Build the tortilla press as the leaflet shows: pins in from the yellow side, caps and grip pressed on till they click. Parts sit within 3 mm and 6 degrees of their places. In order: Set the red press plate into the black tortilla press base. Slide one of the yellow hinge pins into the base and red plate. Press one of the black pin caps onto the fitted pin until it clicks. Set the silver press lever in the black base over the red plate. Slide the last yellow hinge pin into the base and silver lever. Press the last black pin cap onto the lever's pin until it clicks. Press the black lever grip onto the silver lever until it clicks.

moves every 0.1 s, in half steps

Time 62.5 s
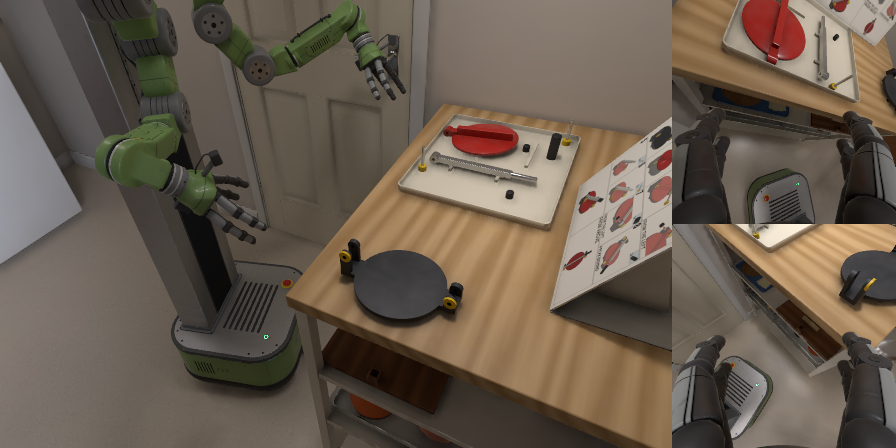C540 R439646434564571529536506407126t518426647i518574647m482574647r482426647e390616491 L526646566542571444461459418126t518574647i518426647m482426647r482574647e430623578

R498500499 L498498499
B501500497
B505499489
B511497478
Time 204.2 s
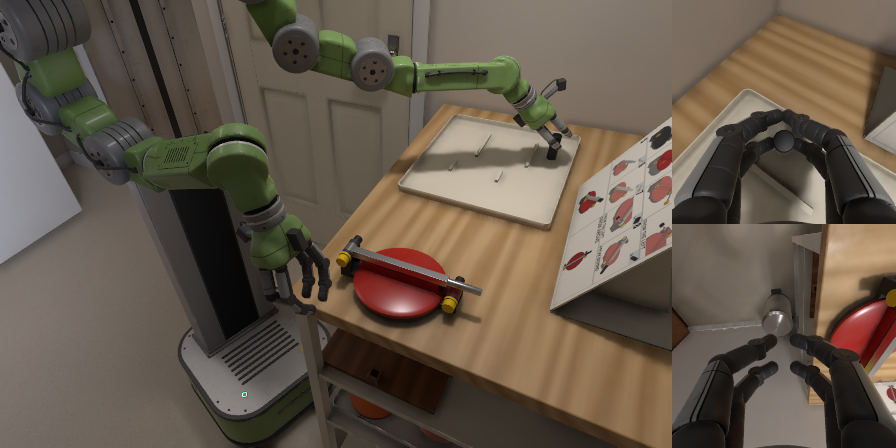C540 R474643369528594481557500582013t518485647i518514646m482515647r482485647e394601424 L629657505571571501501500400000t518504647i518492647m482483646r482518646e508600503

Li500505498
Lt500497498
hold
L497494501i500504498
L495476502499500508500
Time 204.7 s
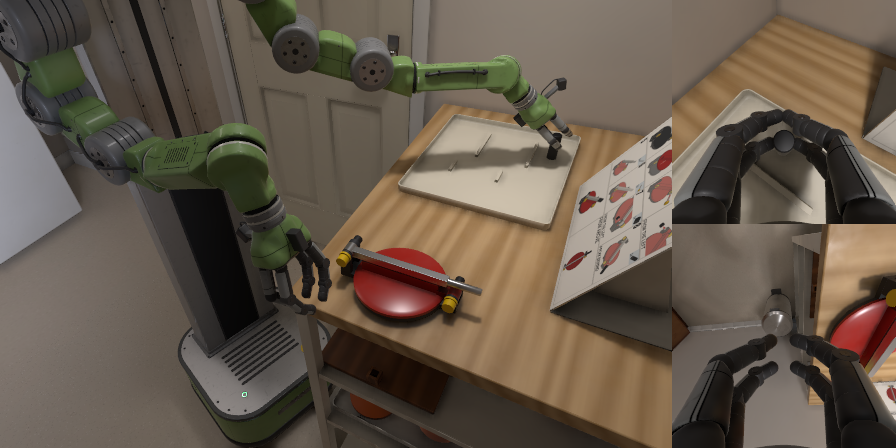C540 R474643369528594480557500582013t518485647i518514646m482515647r482485647e394601424 L629657505570571501501500400000t518504646i518492646m482483646r482518646e508600503

L485458505499498517500
L457462510500498526500
L424478516500500530500
L408490523500500532500
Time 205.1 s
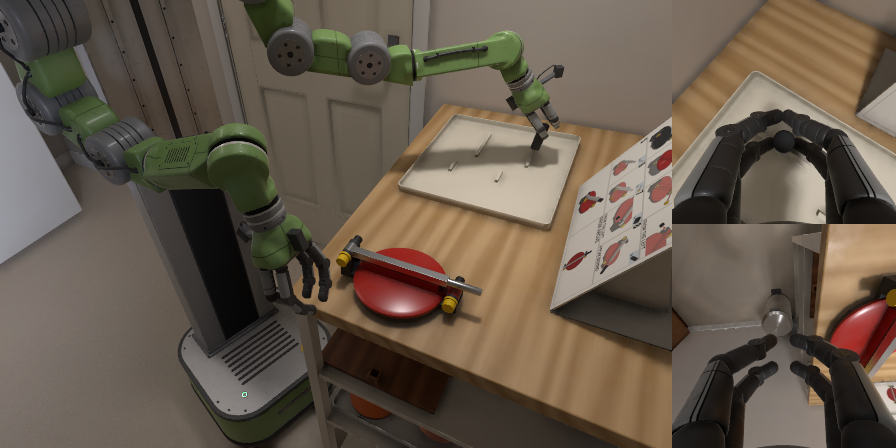C540 R474643369528594481557500582013t518485647i518514646m482515647r482485647e394601424 L618651508555583501501500400000t518504646i518491646m482483646r482518646e506596503

L404498523500500532500
L407502522500500532500t500498499
L415508521500500532500
L444528516499500530500
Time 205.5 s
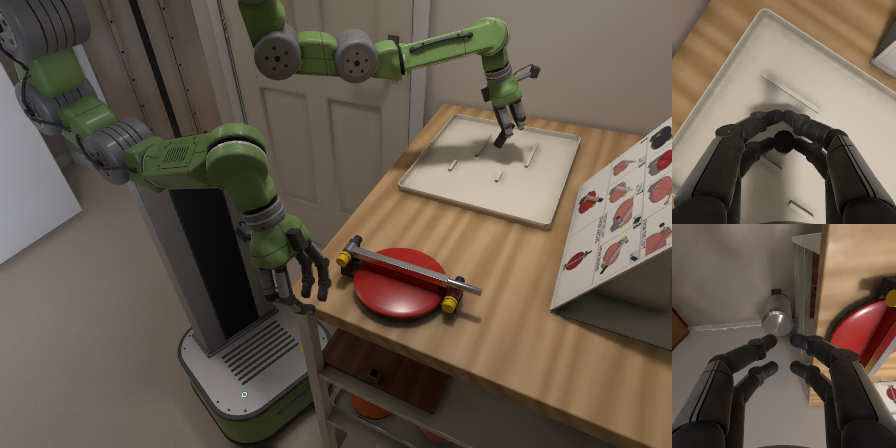C540 R474643369528594480557500582013t518485647i518514646m482515647r482485647e394601424 L599652512535594501501500400000t518504646i518492646m482483646r482518646e500596505

L475544507499500523500
L497536503500500515500
L508520501
L513510499
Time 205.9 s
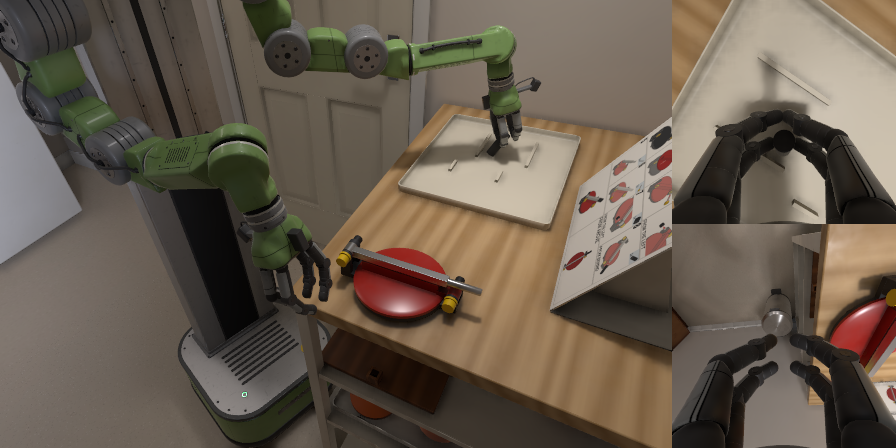C540 R475643369528594481557500582013t518485647i518514646m482515647r482485647e394601424 L599660513526596500501500400000t518504646i518492646m482483646r482518646e505594506

L513508499500500500500
L513510501
L514512502
L515512500
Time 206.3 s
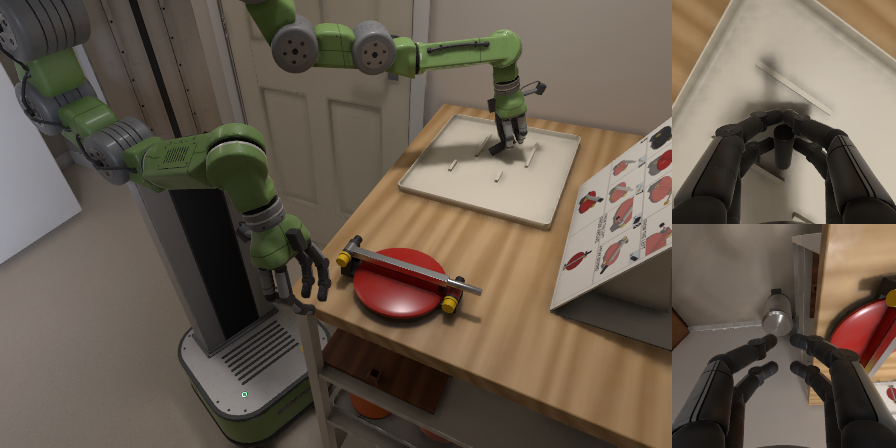C540 R474643369528594480557500582013t518485647i518514646m482515647r482485647e394601424 L603662513526597501501500400000t518504646i518492646m482483646r482518646e509592506

L513514499499500497500
L509514499501500492500
L506512502501500487500
L504510502500500485500i500503499
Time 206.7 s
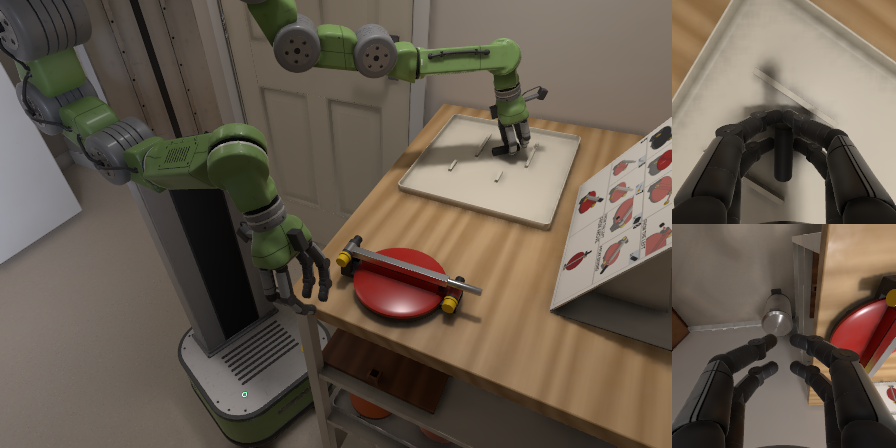C540 R474643369528594481557500582013t518485647i518514646m482515647r482485647e394601424 L606666513531595501501500400000t518504646i518492646m482483646r482518646e510594506

L502506501501500483500
L498502499501500477500
L496498500501500472500
L493498501499500471500
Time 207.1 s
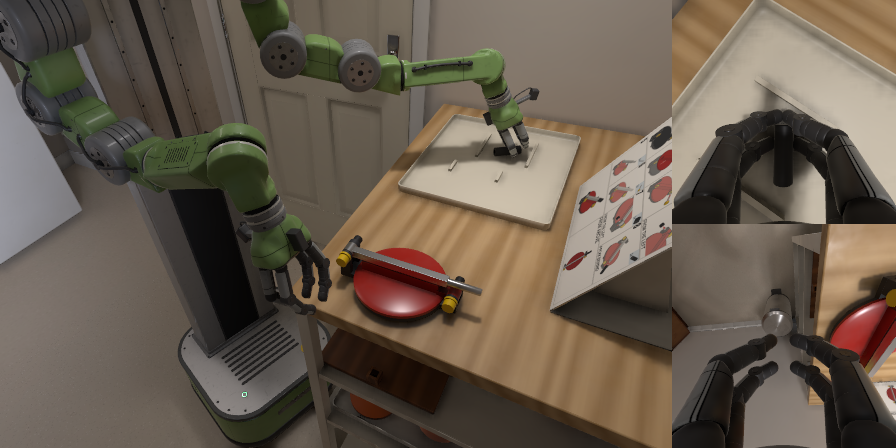C540 R474643369528594480557500582013t518485647i518514646m482515647r482485647e394601424 L606667513548588501501500400000t518504646i518491646m482483646r482518646e501601505

L493496501501500472500
L492496499500500474500
L494496500501500477500
hold
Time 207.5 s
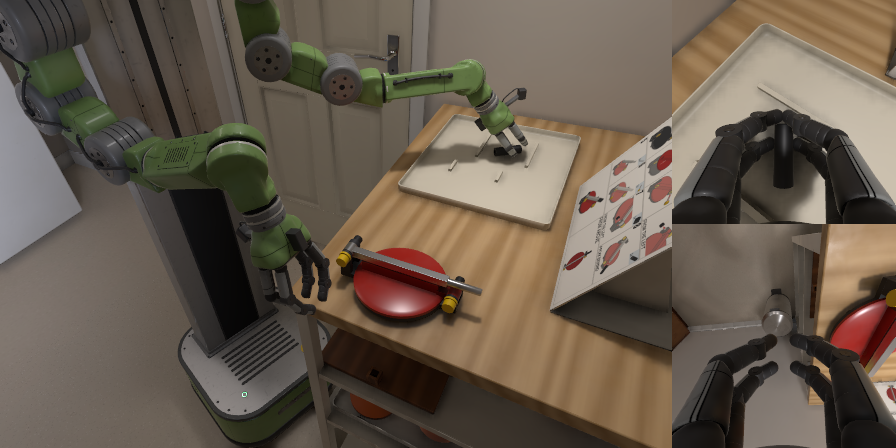C540 R474643369528594480557500582013t518485647i518514646m482515647r482485647e394601424 L606666513562578501501501400000t518504646i518491646m482483646r482518646e491608505

L497496501500500496500
L498486499
L498474499
L498454499
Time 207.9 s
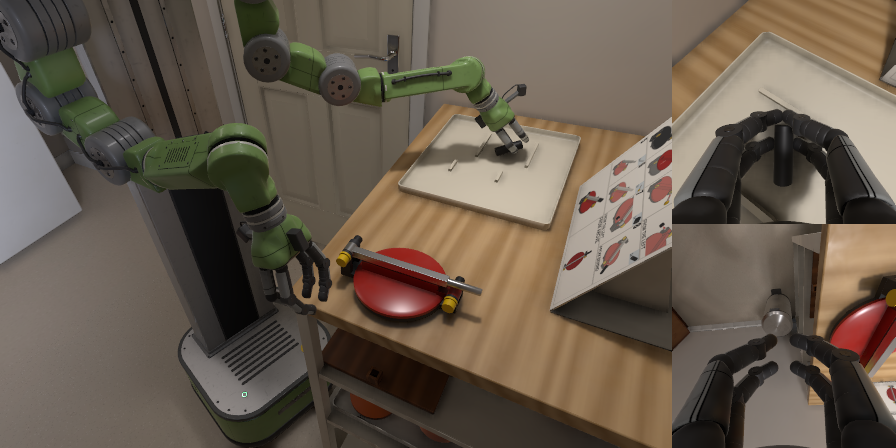C540 R474643369528594480557500582013t518485647i518514646m482515647r482485647e394601424 L606662513563578501501500400000t518504646i518491646m482483646r482518646e489608505

L497442501
L496448500
L496462500
L498478499
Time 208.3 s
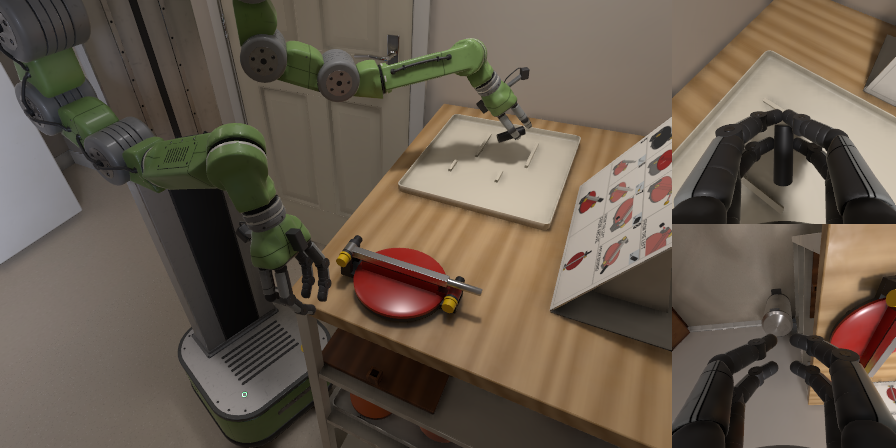C540 R474643369528594480557500582013t518485647i518514646m482515647r482485647e394601424 L606652513563578501501500400000t518504646i518491646m482483646r482518646e489606505

hold
hold
L497498501
hold
R498500506503508499500t500506500i500496500m500495500r500505500 L494496489499502502500
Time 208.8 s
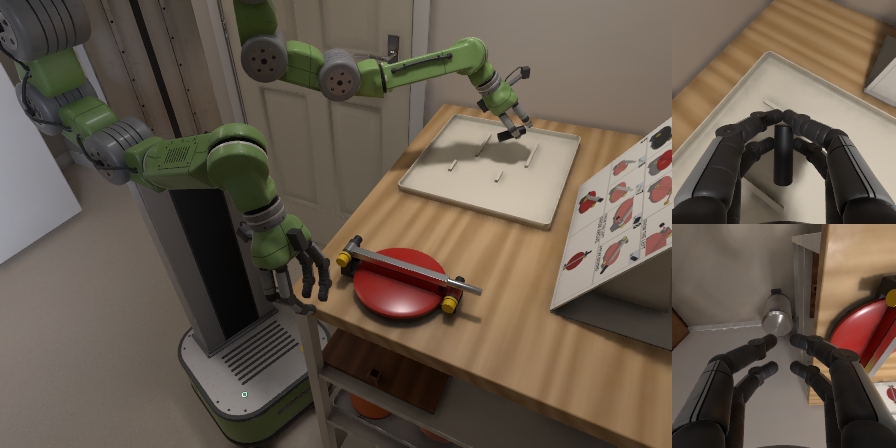C540 R474643369528594481557500582013t518485647i518514646m482515647r482485647e394601424 L606652513563578501501500400000t518504646i518491646m482483646r482518646e489606505

R499500513510524498500 L489496469501504509500
R501502524518542494500t500506500i500496500m500495500r500505500 L481496440500506515500
R504504536524562490500t500506500i500495500m500495500r500505500 L476492412500508522500e515490474
R506506544528576490500m500495500r500505500 L468494394499510523500
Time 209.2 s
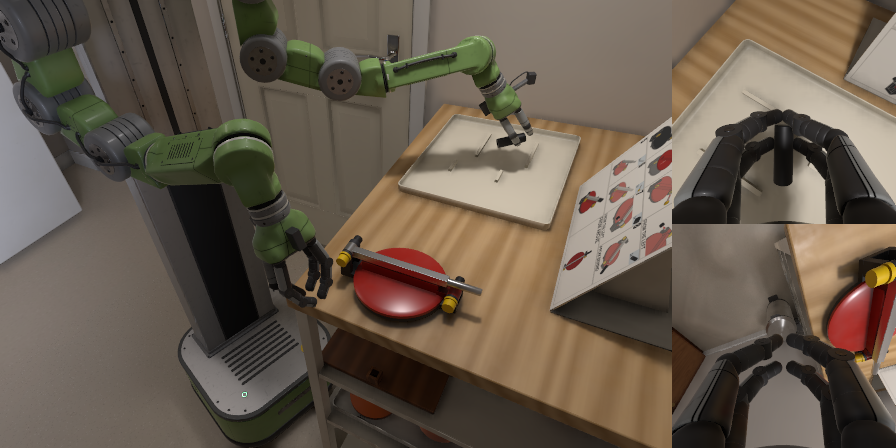C540 R475643374526595483579489560001t518493647i518510646m482509647r482490647e394600425 L602652500554584499497500400000t518504646i518491646m482483646r482518646e491604501

R505506545530580491500i500495500m500495500r500505500 L469492387500512522500
R504504547532584491500t501502499i500498499m500498499r500502499 L466494384499514519500
R504504549532584491500t501512494i500483492m500484492r500517492 L466492384498514516500
R504504549531584493500t500507497i500491496m500491496r500509496 L465494386497514514500
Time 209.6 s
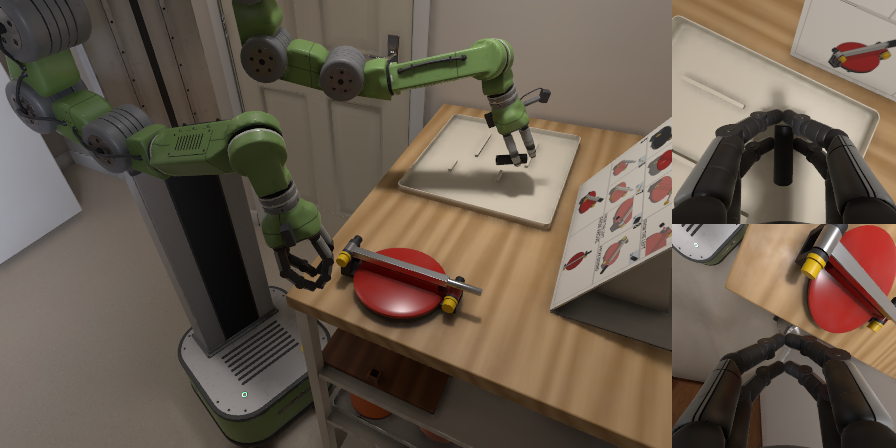C540 R477645385524597490597476498000t519496647i518507646m482506646r482494646e394596427 L595651475541591494488499401000t518504646i518491646m482483646r482518646e493600493

R503506551529586497500t500504498i500495498m500495498r500505498 L465494386495514511500
R504506549527586498500 L467494387495514507500
R501506550527586498500 L465494386496512505500
R501506550529586499500t500503498i500495498m500495498 L464496388497512503500
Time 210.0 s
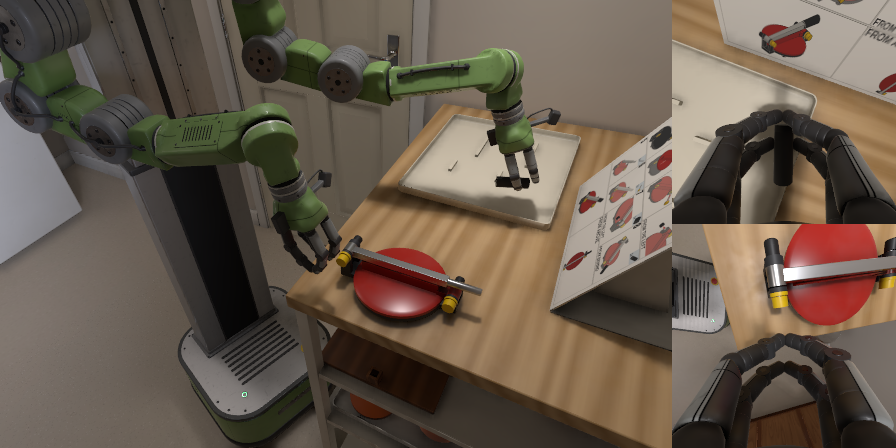C540 R478647396521598495574481435000t518495647i518508646m482506647r482494647e394593429 L588651449535593488478495403000t518504646i518491646m482483646r482518646e494598485

R501504550528584501500r500504498 L465494386495514502500
R499504549527584503500m500496498 L465494386493514501500
R498506551526586504500i500496498 L465494386494512500500
R496506550524586505500 L464494388494512498500
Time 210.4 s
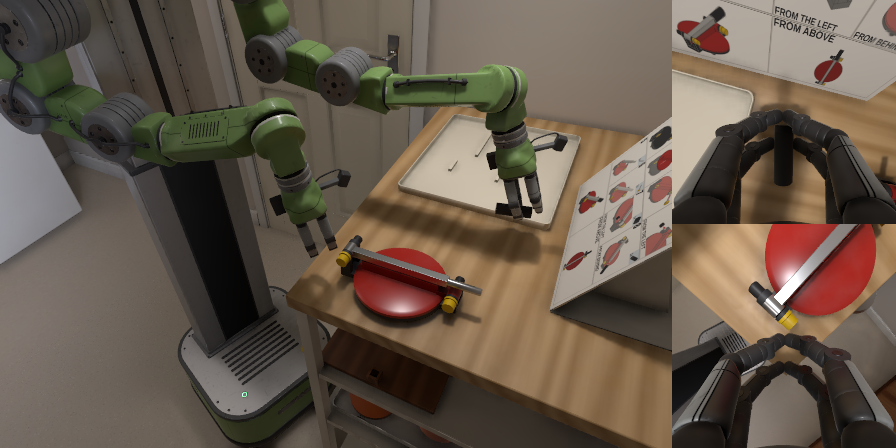C540 R478648407518598503519499402000t518495646i518507646m482506646r482493647e394593430 L581650424533593482469492405000t518504646i518491646m482483646r482518646e494595475

R496506550523586507500 L464494388493512497500
R499512545522580509500 L464494388494512500500
R503528536518566508500 L465494386493512501500
R505538524513546505500 L465494386493512501500
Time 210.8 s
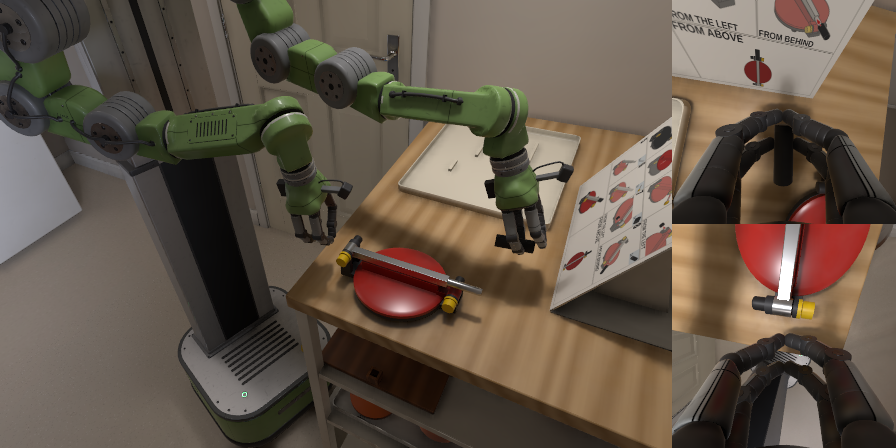C540 R479652417515598508461514409000t518495646i518508646m482506646r482493646e394593432 L573649398531592475460488409000t518504646i518491646m482483646r482518646e494591464

R505540509506522502500 L466496389495512502500
R503530499t500503499 L467500397494512504500
R498514499501500498500m500496498r500504498 L465510416494512504500
L470522447497508503500
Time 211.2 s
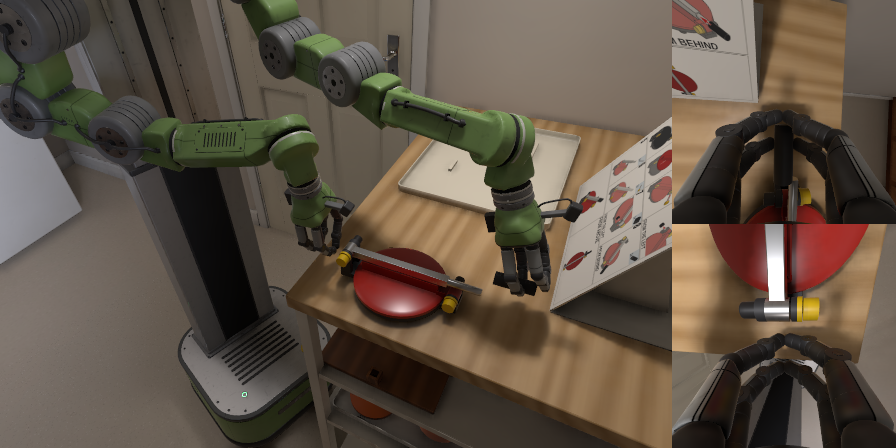C540 R480658418515598509452516414000t518495646i518508646m482506646r482493646e395595432 L566651375526592469453484413000t518504646i518491646m482483646r482518646e497585451

R497496501 L478528480497504501500
L485524500
Ri500497498 L493510506
hold
